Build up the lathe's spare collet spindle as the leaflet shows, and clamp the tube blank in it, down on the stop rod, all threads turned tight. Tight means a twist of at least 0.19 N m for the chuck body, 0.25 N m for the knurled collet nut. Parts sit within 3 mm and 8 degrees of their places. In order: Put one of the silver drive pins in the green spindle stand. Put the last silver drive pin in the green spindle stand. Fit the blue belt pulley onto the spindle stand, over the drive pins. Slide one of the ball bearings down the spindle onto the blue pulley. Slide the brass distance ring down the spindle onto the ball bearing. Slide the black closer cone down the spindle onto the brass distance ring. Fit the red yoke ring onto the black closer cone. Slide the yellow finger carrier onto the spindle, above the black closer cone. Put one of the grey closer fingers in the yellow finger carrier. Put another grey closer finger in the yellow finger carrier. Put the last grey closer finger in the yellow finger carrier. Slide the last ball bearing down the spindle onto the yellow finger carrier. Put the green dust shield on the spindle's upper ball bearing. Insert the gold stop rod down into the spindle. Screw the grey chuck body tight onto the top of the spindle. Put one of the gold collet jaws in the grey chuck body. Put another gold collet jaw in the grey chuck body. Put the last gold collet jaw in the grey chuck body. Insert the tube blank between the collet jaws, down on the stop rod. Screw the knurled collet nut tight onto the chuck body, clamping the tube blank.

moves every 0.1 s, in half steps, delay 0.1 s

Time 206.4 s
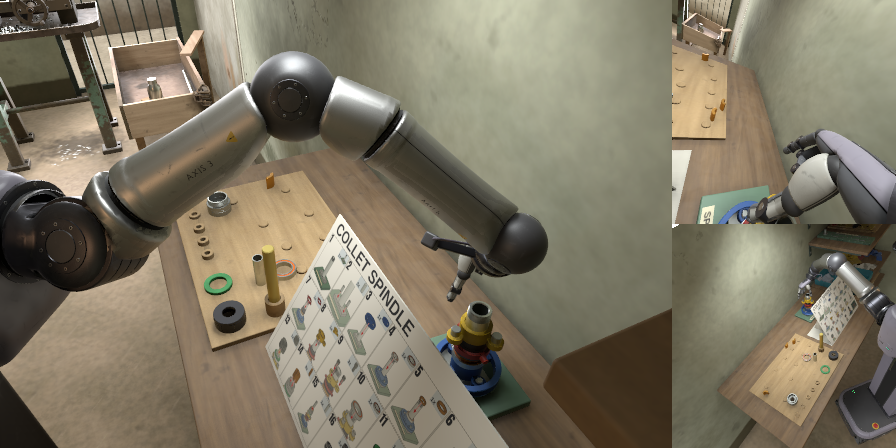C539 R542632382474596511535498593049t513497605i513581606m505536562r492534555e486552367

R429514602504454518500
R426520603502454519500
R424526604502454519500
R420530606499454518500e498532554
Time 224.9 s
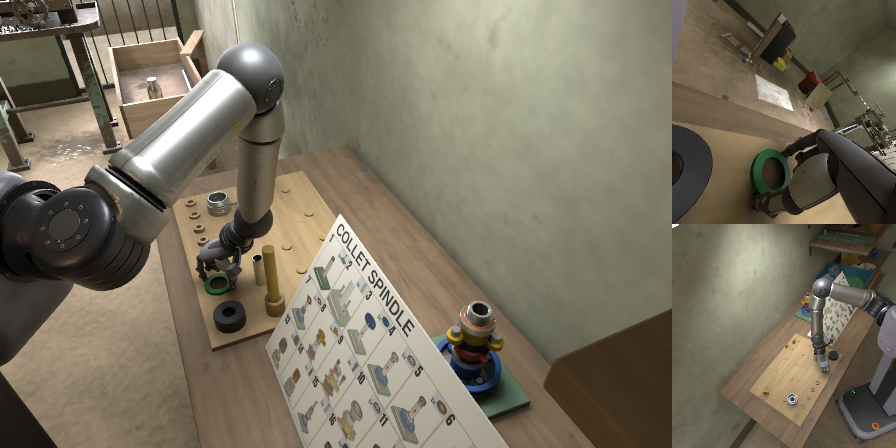C539 R436677424500600500406500534034t513507605i513571606m505536556r492534550e469562403

R498438501t500511499i500489499r500501498e501448467
R509412505500502500500t500513499i500488499m500501499e491426456
R525392511500504500500t500514499i501487499m500501499
R544382520500506500500
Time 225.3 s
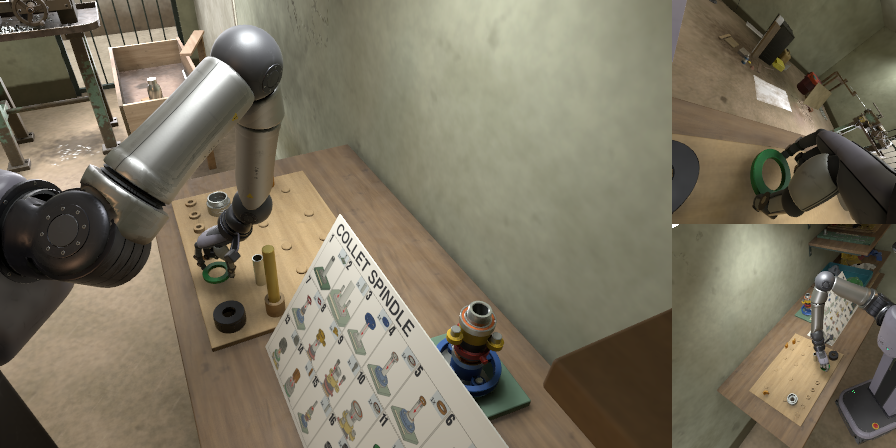C539 R436667425500600500406500534034t513507605i513570606m505537554r492535548e469555399

R561380523499510498500r500501499
R576384528499510498500
R587390527500512500500e451440463
R595398526498512501500e459456472
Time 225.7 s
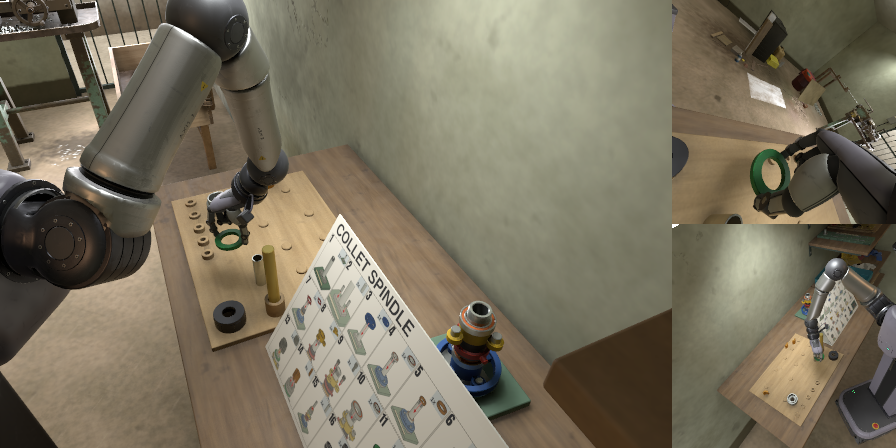C539 R447648428500600500408500539034t512507605i513570606m505537553r492535547e461540391

R602404522498512501500e466470482
R607408520499514498500e480482485
R612414516499514498500e496490486
R616420510500514500500e513498485
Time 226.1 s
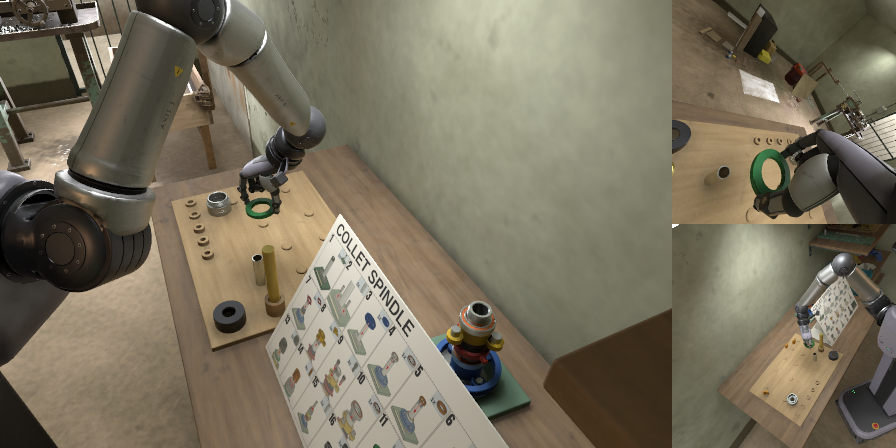C539 R463632432500600500411500545034t512507605i513570606m505537553r492536547e456534387

R619426502500514500500e525506487
R624432493500516500500e534512487
R627440485499516498500e540516487
R627446476499518498500e548522485
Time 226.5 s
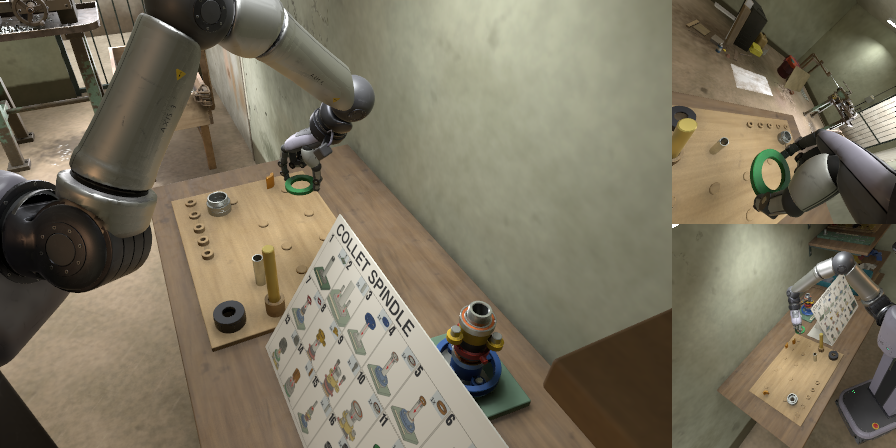C539 R483620433499600500415499553034t512507605i513570606m505537553r492536547e458534384

R628454467499516498500e554528484
R627462456500518500500e559532480
R626472444500518500500e562538477
R623482432500518500500
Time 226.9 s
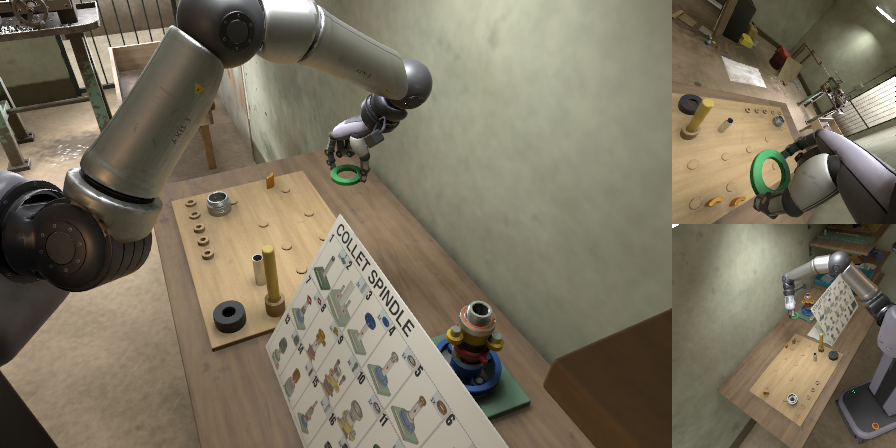C539 R504613427499600500420499561034t512507605i513570606m505537553r492536547e467538382

R617492424499518498500
R611502415499518498500
R605510407499518498500t502514499r500501499
R597518398499516498500
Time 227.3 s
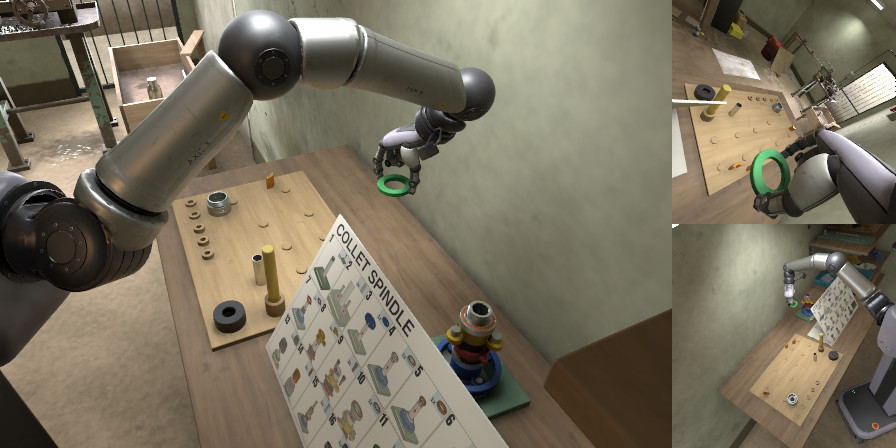C539 R524612415499600500427500568034t512507605i513570606m505537553r492536547e477545376

R588526393500516500500
R579534388500516500500e551560453
R571542385500516500500
R564548384499514498500
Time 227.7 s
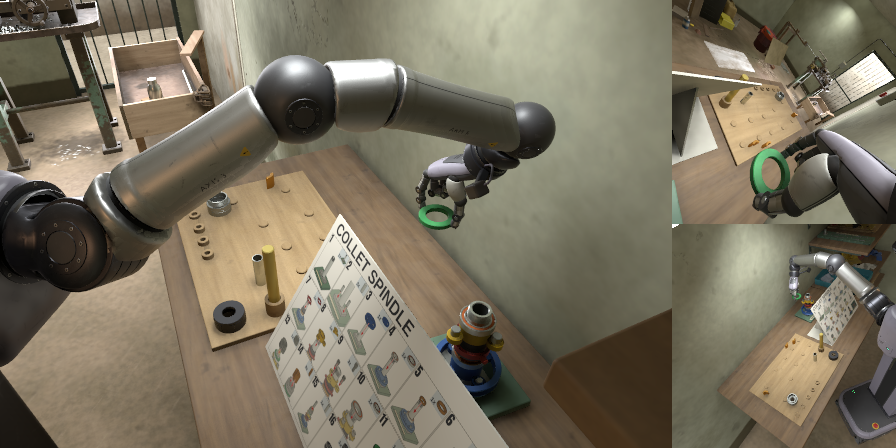C539 R539617398499600500434499575034t513507605i513570606m505537553r492537546e486554368

R555554383499514498500
R547558389499512498500
R537558400499512498500
R524554421
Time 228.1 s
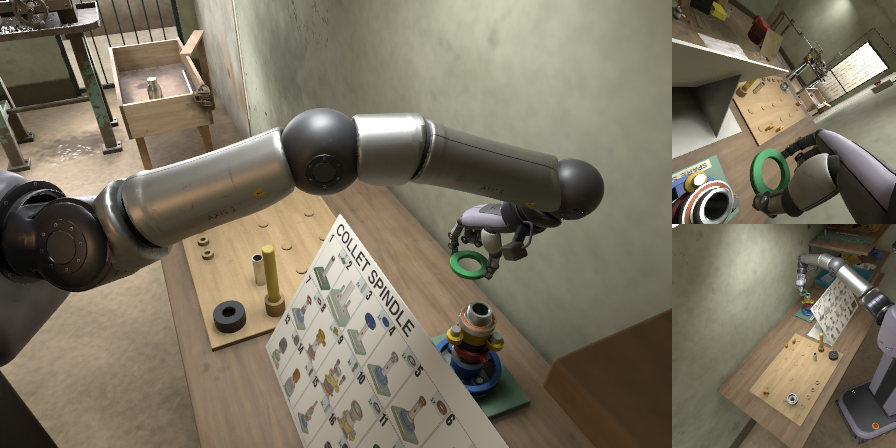C539 R548625379500600500440499580034t514507605i513570606m505537553r492537546e493564359

R512544444
R505532467
hold
R498506495
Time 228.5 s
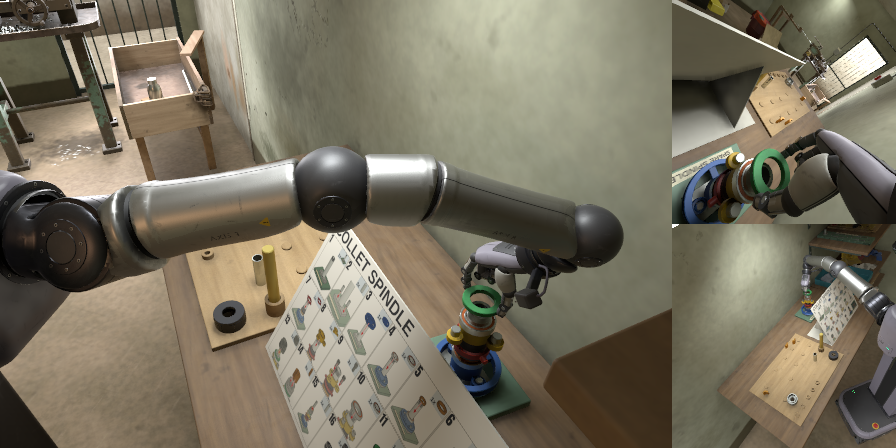C539 R551633370500600500442500581034t514507605i513570606m505537553r492537546e496572354

hold
hold
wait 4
R495498502
hold
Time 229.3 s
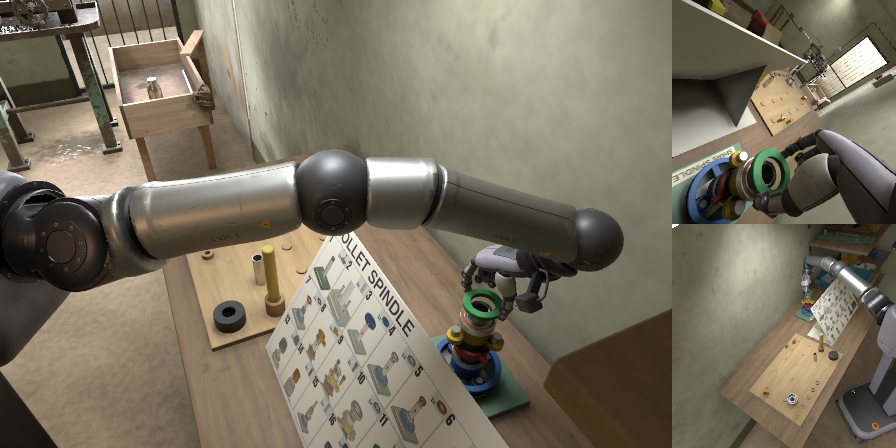C539 R551633370500600500442500581034t514507605i513570606m505537553r492537546e496573353

hold
hold
R497504503502502504500
R498510505502502505500
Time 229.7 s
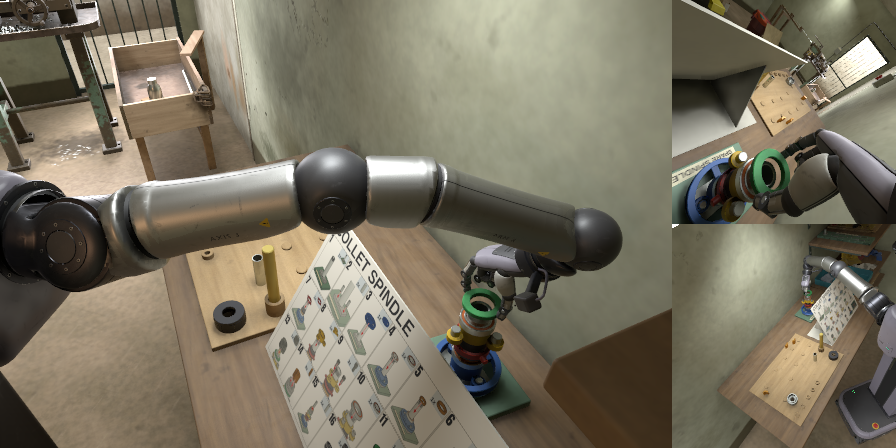C539 R551633370500600500442500581034t514507605i513570606m505537553r492537546e496573354

R497516503t500514499
R496518502
R496518500
R496518500
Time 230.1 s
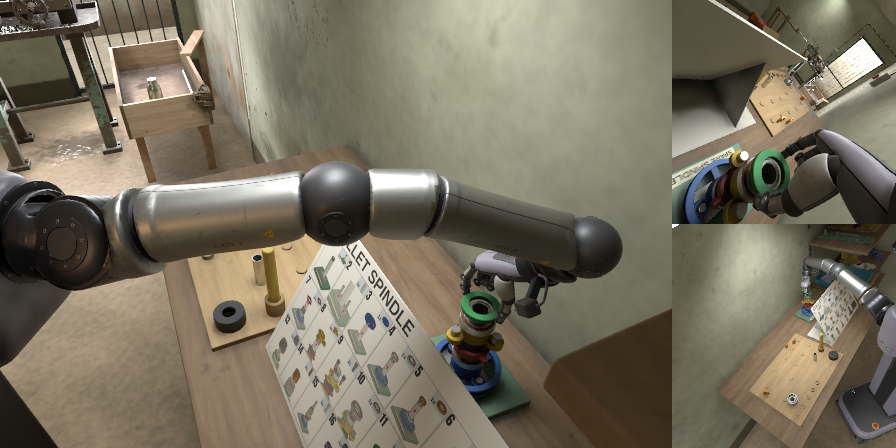C539 R551636371497600501442498582034t513507605i513570606m505537553r492537546e496576353

R496516502500500500500
R496514502
R496516502
R496516500
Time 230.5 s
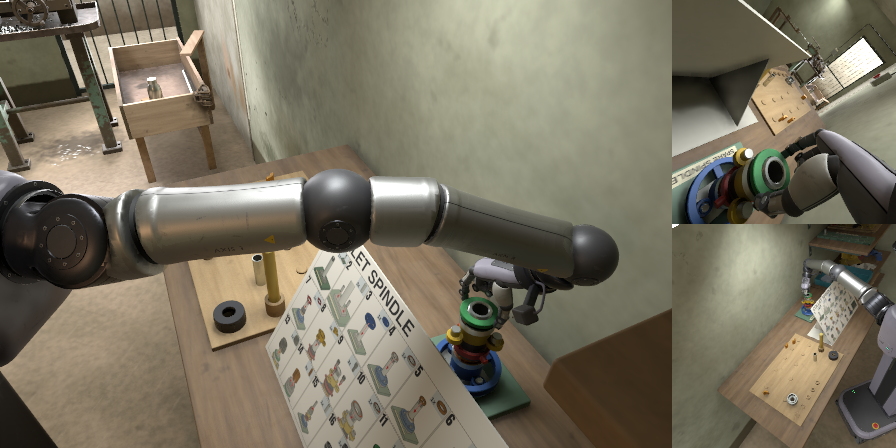C539 R551639371497600501442498582034t513507605i513570606m505537553r492537546e497579353

R496512500
hold
hold
hold
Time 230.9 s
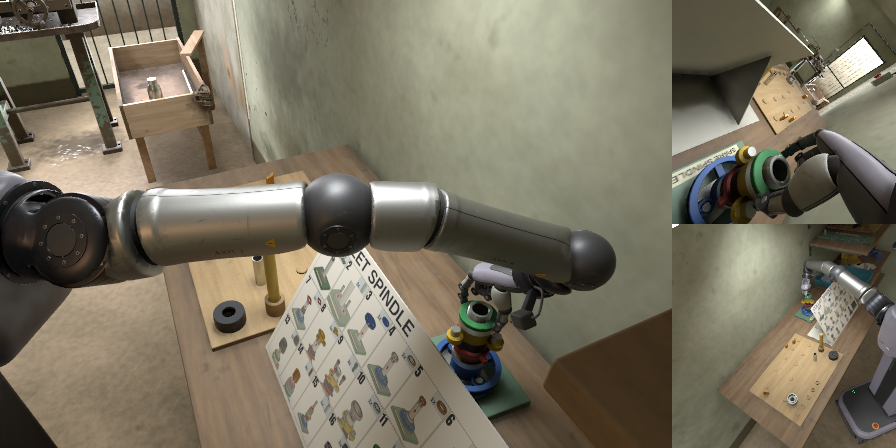C539 R551641371497600501442498582034t513507605i513570606m505537553r492537546e497580353

Rt500510499i500490499
R496498502t500503500i500497500
R496496502t500499500i500501500
R496492502t500498500i500502500
R496484502t500497500i500503500
R496472502t500496500i500504500
R496452500t500493500i500508500m500499504r500499504
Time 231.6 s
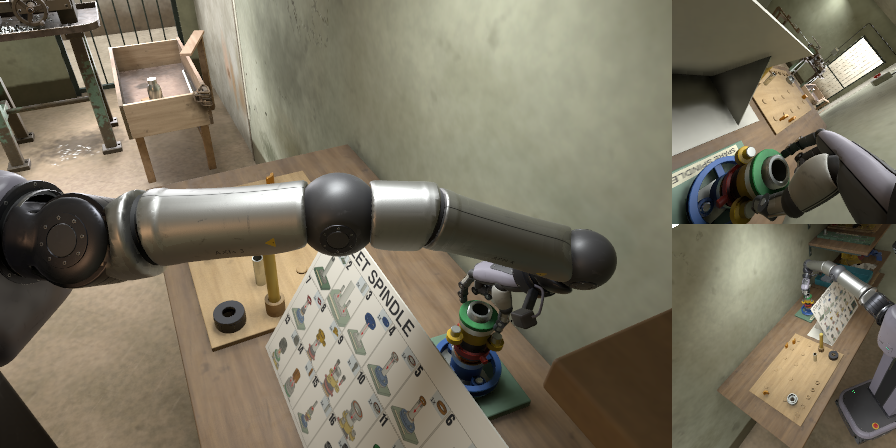C539 R551640371497600501442498582038t513505605i513573606m505537553r492537546e497579353

R496440500m500500505r500497505
R496440500m500500505r500498506
R496450500t500498500i500502500m500500505r500499505
R496468500m500500504r500500504
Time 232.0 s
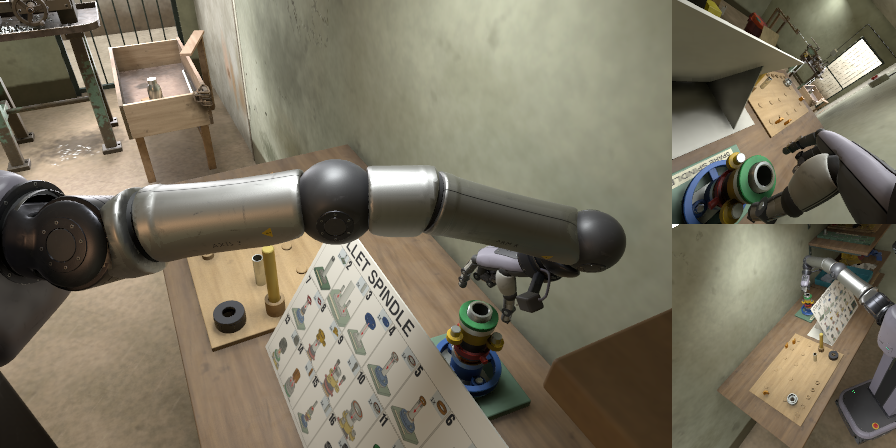C539 R551632371497600501442498582048t513498605i513581606m505537557r492534551e496575353

Rm500500504
Rm500500502
hold
hold
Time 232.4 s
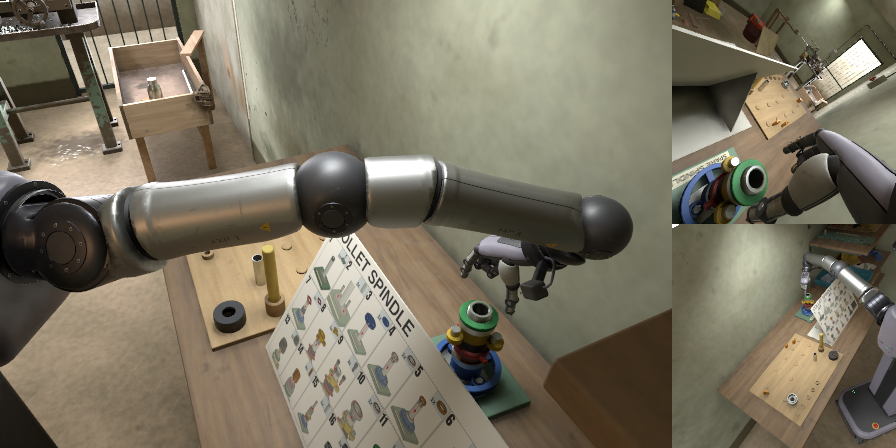C539 R551628371497600501442498582050t513497605i513582606m505537562r492534555e496573353

Rm500500501
Rt500498500i501502500m500500510
Rt500496499i504505499m499510527
Rt500494499i506507499m499535540
Rt500494499i506505499m500547534
Rm501543517
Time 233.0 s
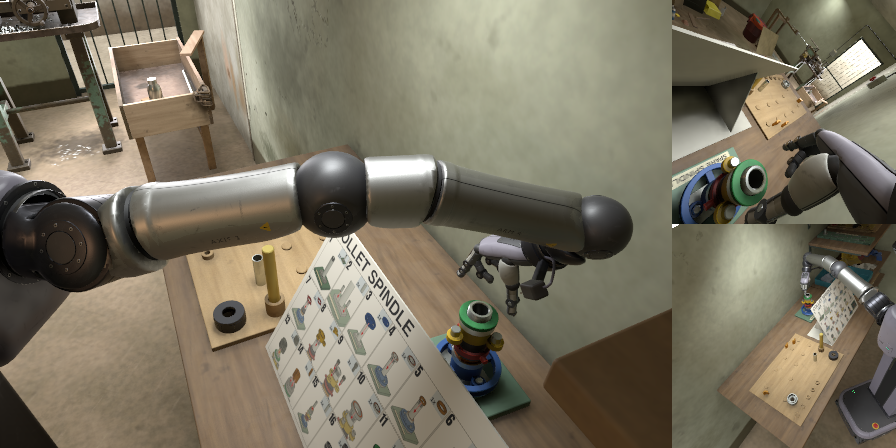C539 R551628371497600501442498582065t513492604i518586605m504553597r492534555e496573353

Rm501524502
Rm501511499
hold
Rm500503500
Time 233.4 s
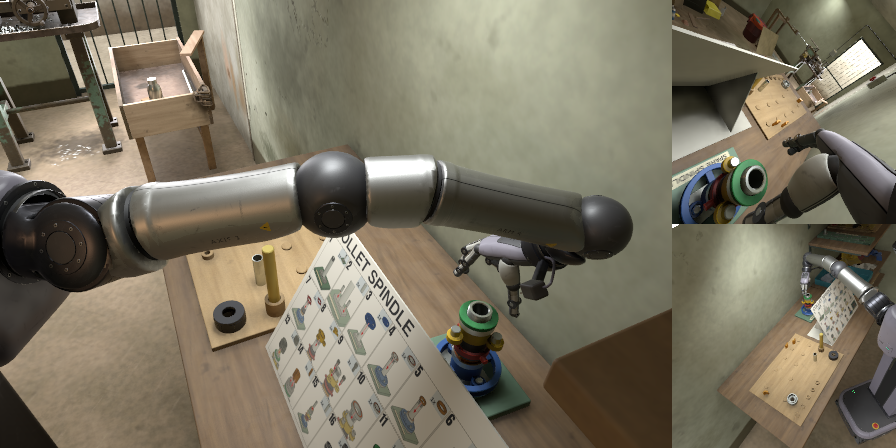C539 R551628371497600501442498582080t513489603i520589605m505588605r492534555e496573353

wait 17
R484484509t500509502i500496501m500496500
R469468518500498500500t500517502i500488501m500488500
R447454533500496500500i500488500m500488500e467404530
R424446545500494500500t499512500i500492499m500488500e451386546
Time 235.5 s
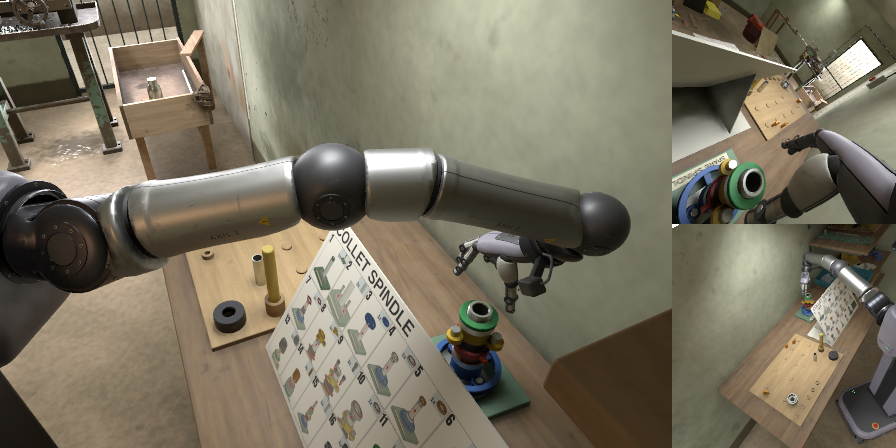C539 R550627372497600501442497582076t513496605i520584606m505585605r492534555e495569354

R405444558500494500500t499509499i500493499m500488500e434380562
R391442566499494498500t500504499i500490500m500488500e421384564
R383442572500494500500t500506500i500495500m500495500e410398573
R379444573498492501500i500495500m500495500e404410569
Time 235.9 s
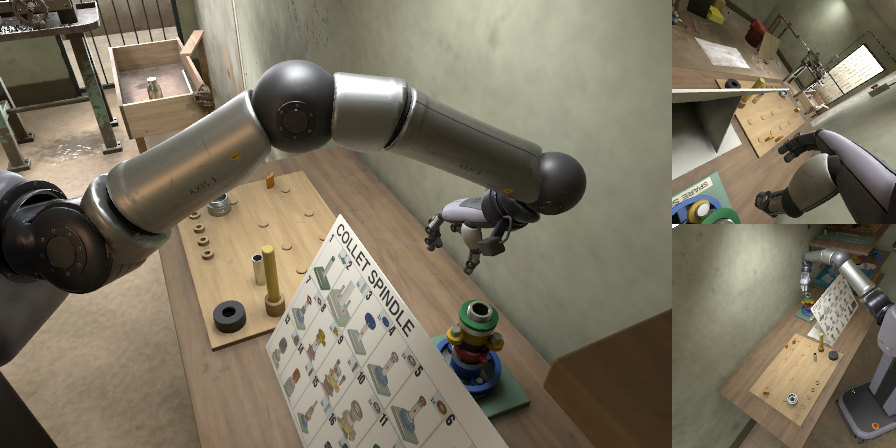C539 R537618380498600501439498580048t512510604i520571605m505570605r492534555e485550362

R378446574498492501500t500502500i500499500m500499500e402422559
R378448574498490501500t500506499i500496500m500496499r500500499e400430547
R374452571500490500500t500501500i500499500m500499500r500500501e395438540
R371456569500488500500t500507499i500496499m500496499r500500499e389452552
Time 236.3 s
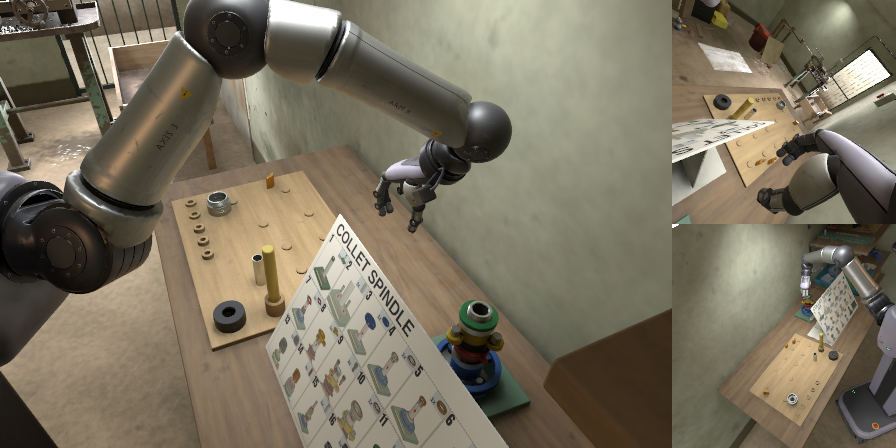C539 R518609392499600500436499577040t513514604i520567605m505566605r492534555e469536372

R367468566500486500500t500498500i500499500m500500501r500500501e385462551
R363482561500486500500e388470543
R363508550500486500500e397476529
R366534538500486500500m500501500e410484520
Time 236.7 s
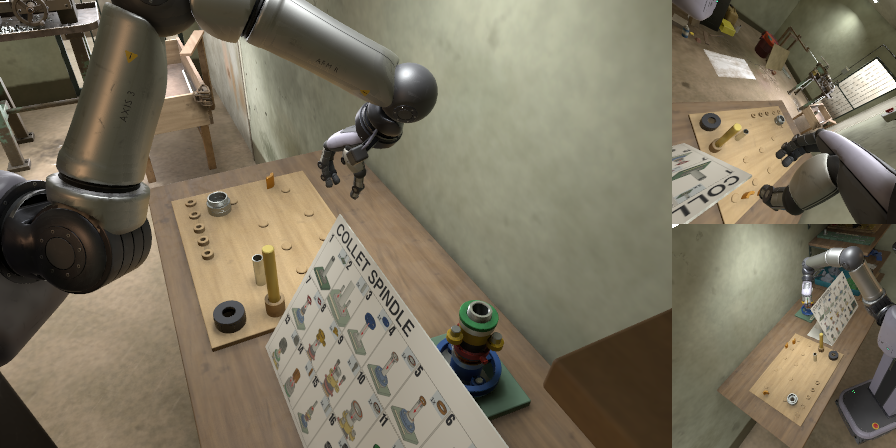C539 R497604403499600500431500572036t513516604i520565605m505564605r492534555e450528380

R376564520500486500500e434494519
R390586508500488500500e458502519
R410596499500490500500e483508521
R430592494500492500500e503512521
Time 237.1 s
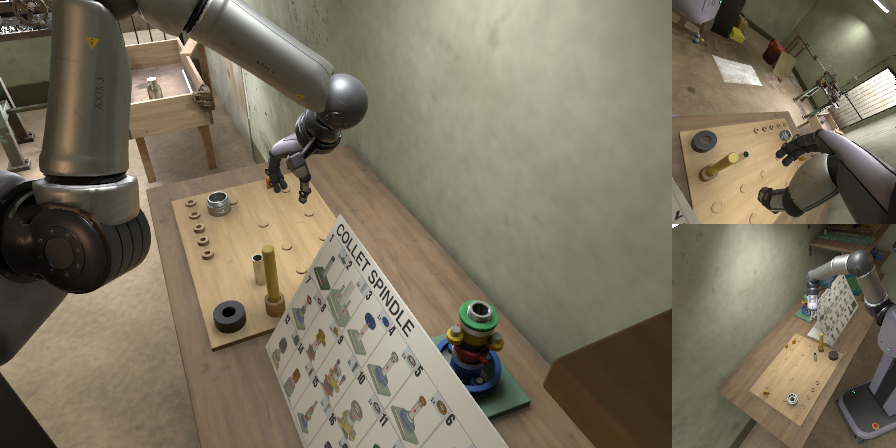C539 R477612408500600500426500567039t513514604i520565605m505565606r492534555e437526384

R453576493
R468558492
R482534495
R490516498
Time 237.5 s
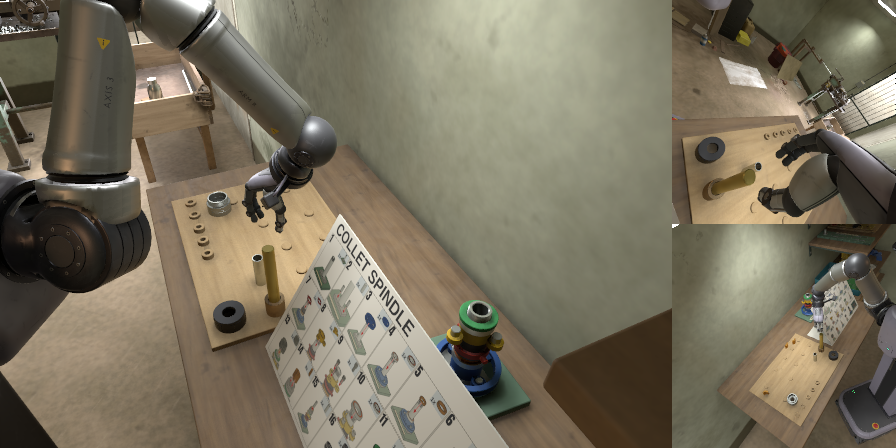C539 R468626407500600500423500564039t513514604i520565605m505565606r492534555e439528386

hold
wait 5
R500498500
hold
hold
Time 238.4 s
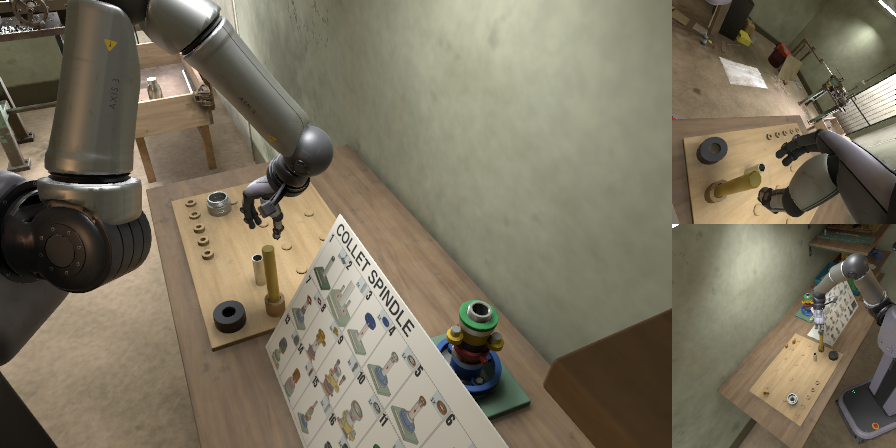C539 R467628406500600500423500564039t513514604i520565605m505565606r492534555e440528387

R497500499
hold
hold
R496524500
R496546500499498498500
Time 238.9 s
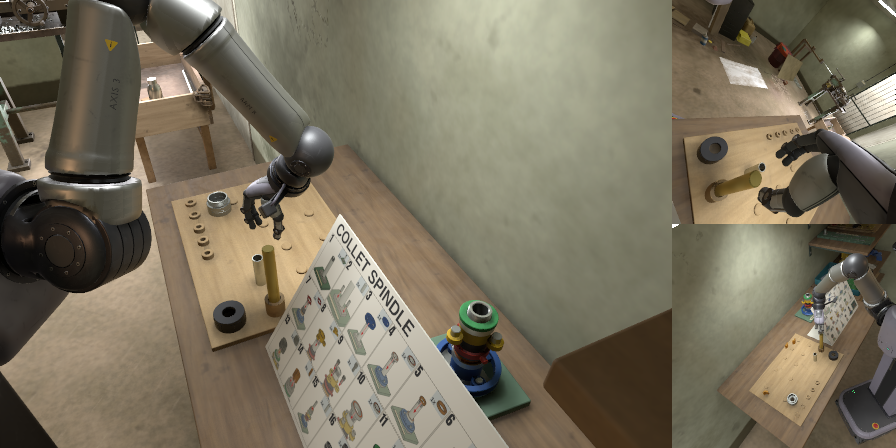C539 R467628406500600500423500564039t513514604i520565605m505565606r492534555e440528387

R497560499e542526525
R497558499e539528524
R497548499
R496534500500500500500
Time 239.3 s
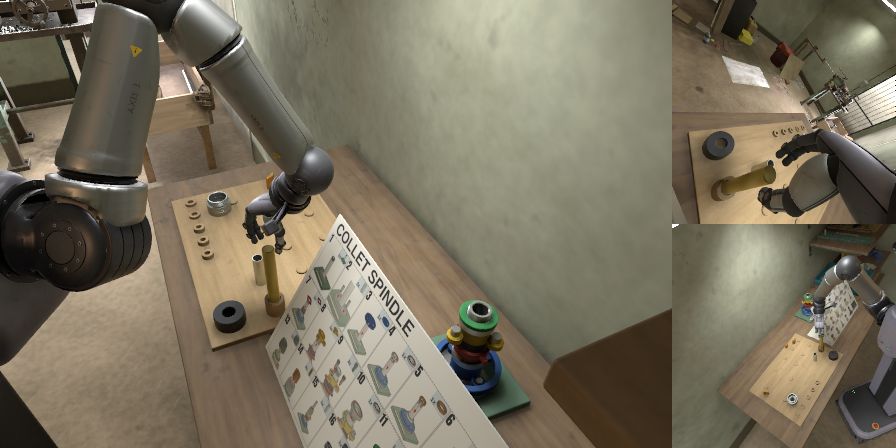C539 R467637406500600499423500564039t513514604i520565605m505565606r492534555e445531390

R497520499
hold
R498502501
hold
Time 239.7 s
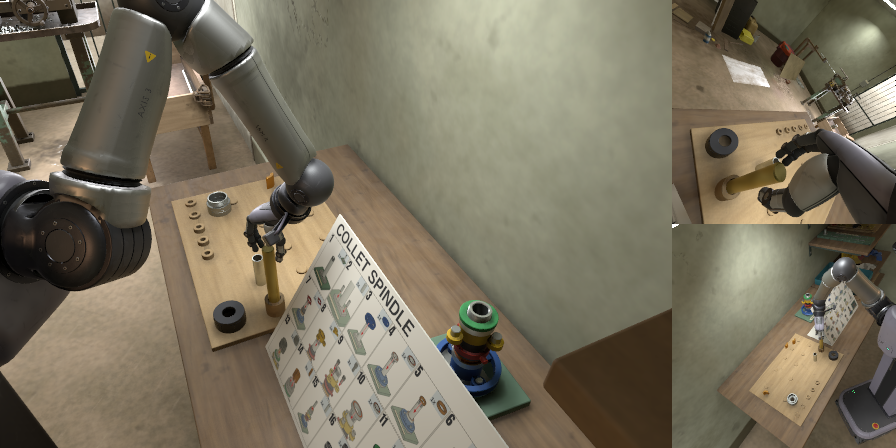C539 R467641406500600500423500564039t513514604i520565605m505565606r492534555e449534391

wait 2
Rt500504501i500496500m500495500
Ri500495500
Rt500505500i500495500m500495500
Rt500505500i500495500m500494500
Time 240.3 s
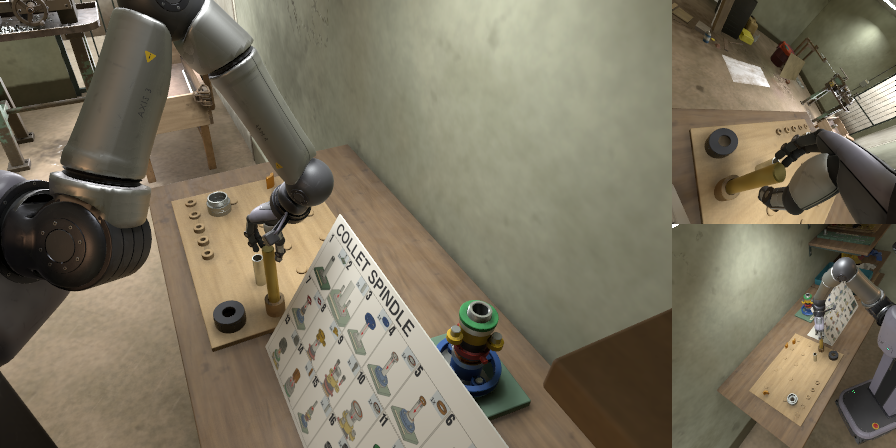C539 R467641406500600500423500564033t513516605i520562605m505562606r492534555e449534391

Rt500505500i500495500m500495500
Rt500504500i500495500m500494500
Rt500505500i500495500m500494500
Rt500505500i500495500m500494500
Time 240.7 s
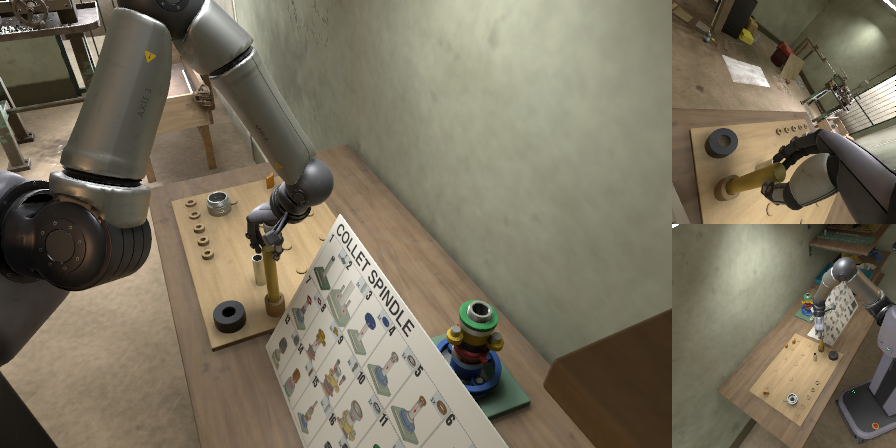C539 R467641406500600500423500564022t513521605i520556605m505556606r492534555e449534391

Rt500505500i500495500m500494500
Rt500501500i500498500m500498500
Rt501510497i499496498m500495497r500500499
Rt502519493i498493497m500492495r500500497
Rt502525490i498490496m500489494
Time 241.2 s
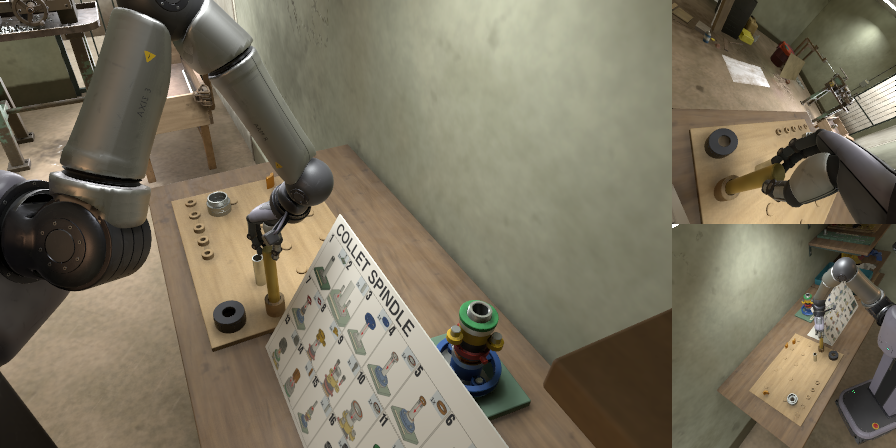C539 R467641406500600500423500564016t513523605i520552606m505552606r492534555e449534391

R497496499t502523491i498489496
R497490499i498488496r500500498
R497480499m499488495r500500498
R497468499r500500498
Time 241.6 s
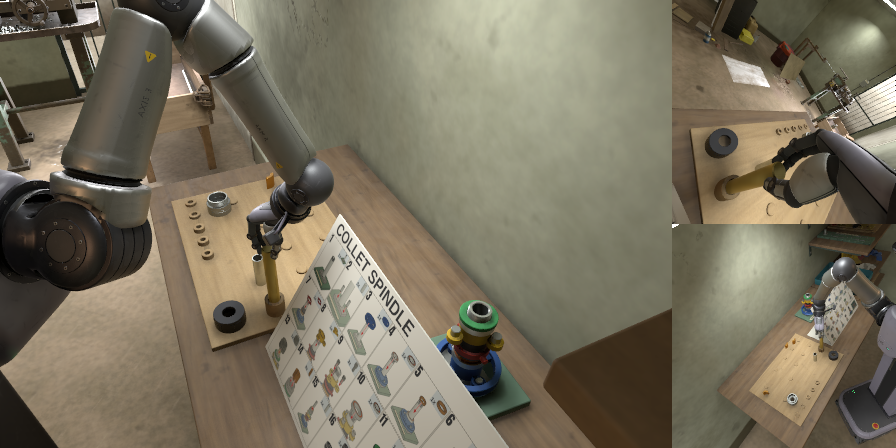C539 R467640406500600500423500564014t513525604i520553605m505552605r492534552e449534391

R497444499
R500418500r500500498e442468478
R509390509500502500500e429466473
R523372516500504500500e431470472
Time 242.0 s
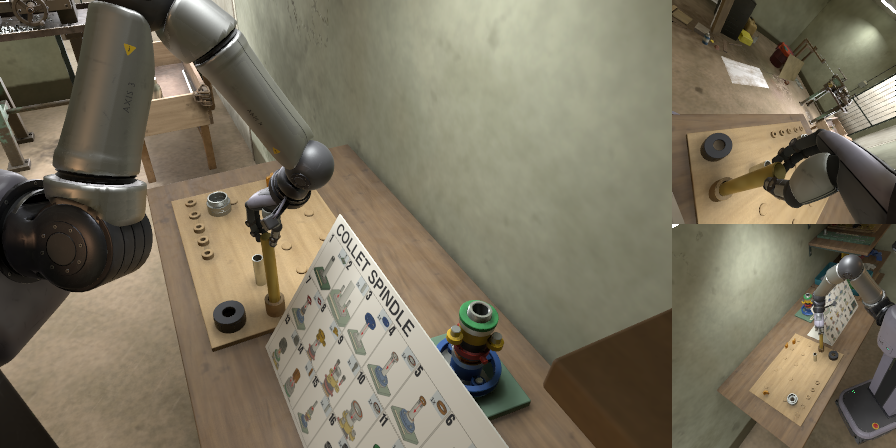C539 R467631406500600500423500564014t513526604i519553605m504552606r492534550e444530389

R541366528500508500500r500501498
R558370536500510500500
R575376541500512500500e502496490
R585384543500512500500
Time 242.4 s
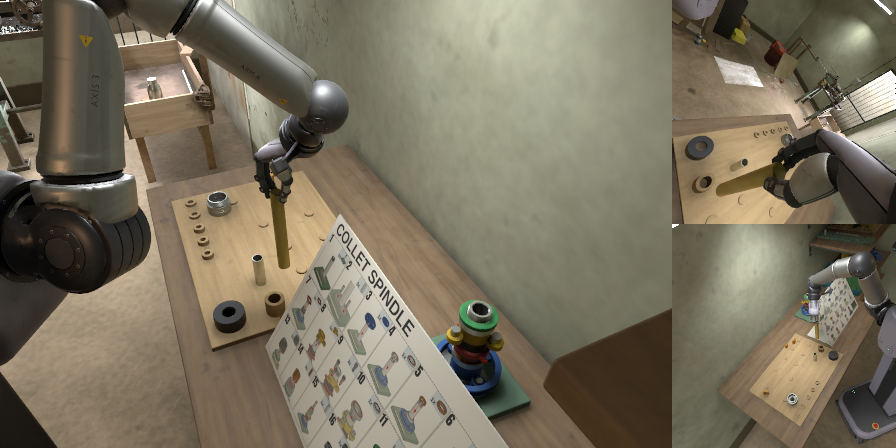C539 R474611411500600500426500567014t513526604i520553605m504551606r492535548e435526384

R594392544500512500500t501521492r500501499
R600398538500514500500
R609402533500516500500e571520503
R615408523499516498500e582526503
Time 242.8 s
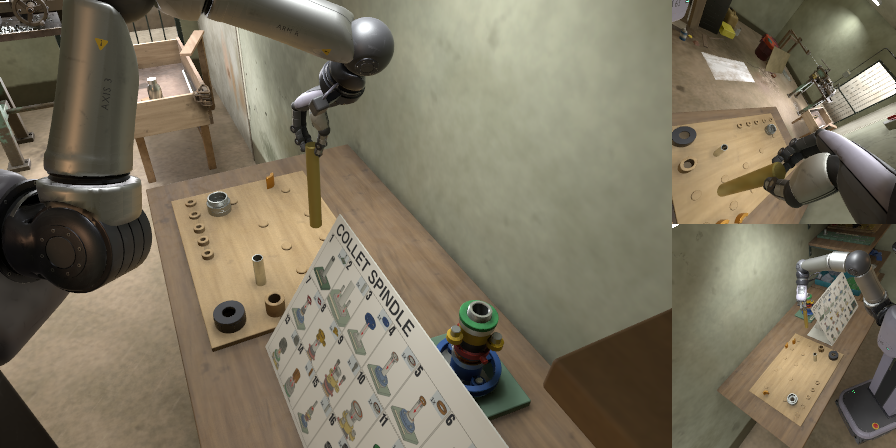C539 R490594418499600500431500572014t513526604i520553605m504551606r492536547e440527384

R621416512499518498500e593534498
R625424501499518498500e604540488
R630436482501520497500e611548479
R631450464502520499500e616558470
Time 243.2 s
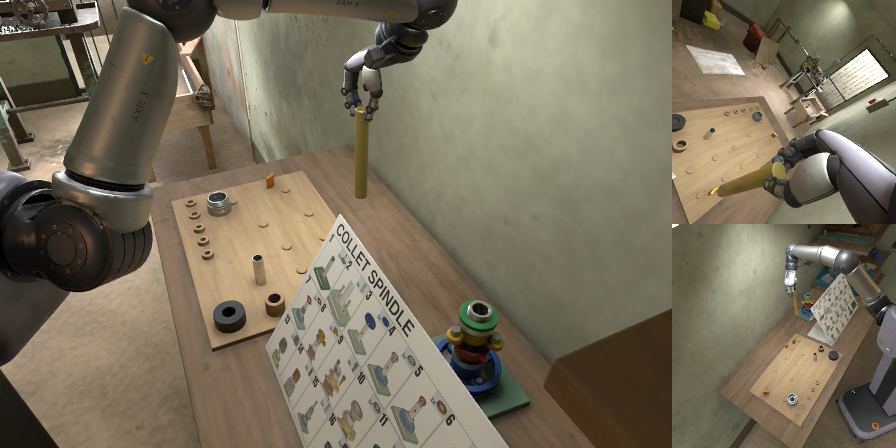C539 R510581420499600499438500578014t513526604i520553605m504551606r492536547e455532383

R627466441502522499500e612566457
R619484423501522497500
R606502404501522497500
R592516391499520498500
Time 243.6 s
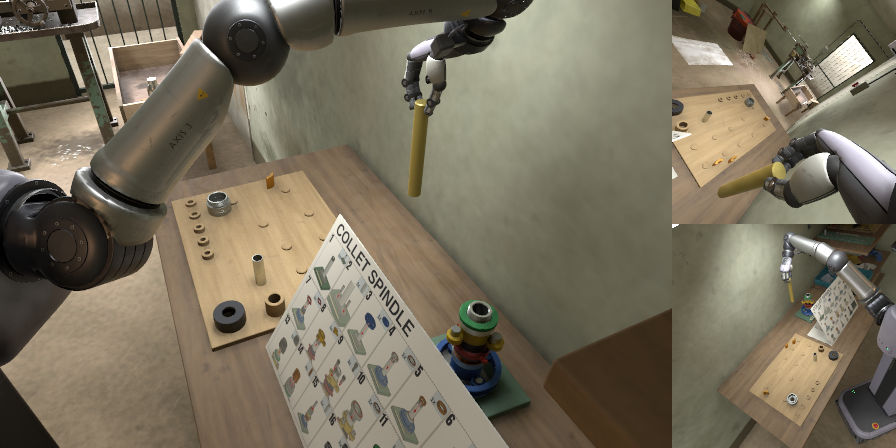C539 R531576411499600500448500585014t513526604i520553605m504551606r492536547e473541378

R576530381499518498500
R564540377499518498500
R551552374500516500500
R540558375500516500500
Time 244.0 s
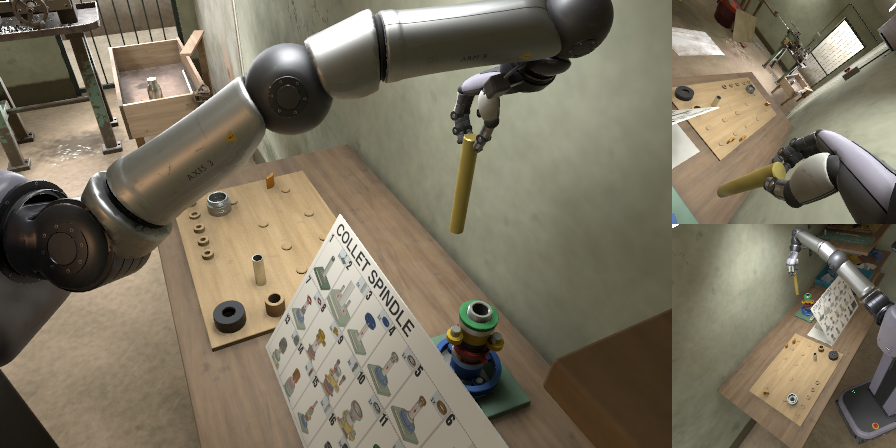C539 R545582392500600500457500590014t513526604i520553605m504551606r492536547e485550367

R527560385500514500500
R517558400499510498500t500521492e512514462
R507548427499506498500
R503538453
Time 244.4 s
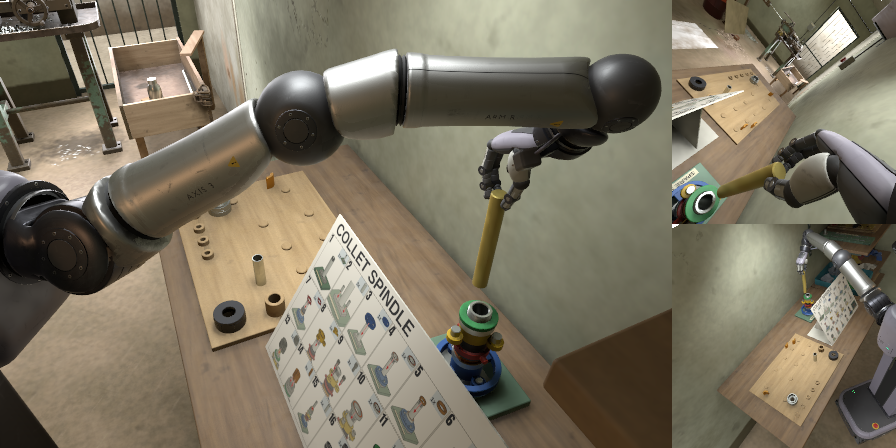C539 R550592374499600500464500593014t513526604i519553605m504552606r492536547e488553357

R500522476
hold
hold
hold
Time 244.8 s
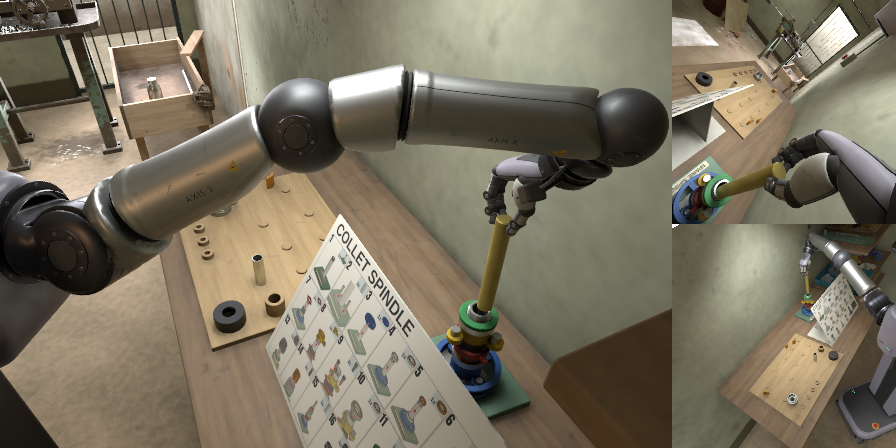C539 R551596369500600500465500594014t512526604i519553605m504552606r492536547e489555355

R494494501
hold
hold
R495502502503500501500
R493510503504502500500
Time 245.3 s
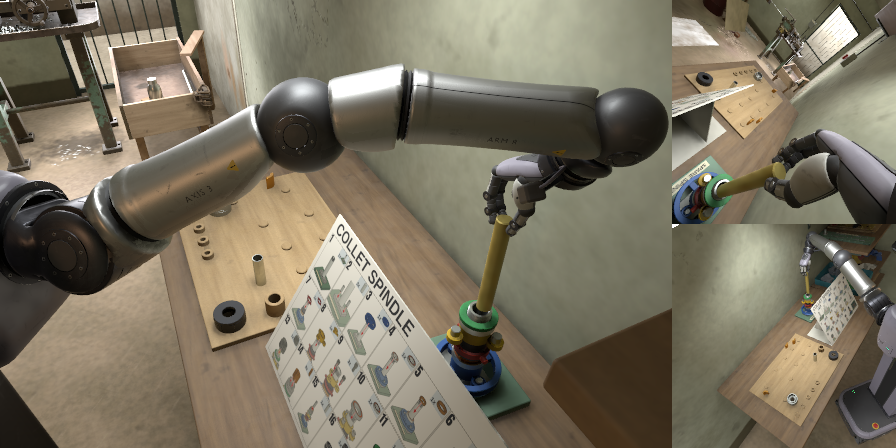C539 R551596369500600500465500594014t512526604i519553605m504552606r492536547e489555356

R493514503
R495514502
R495512502
R496510500
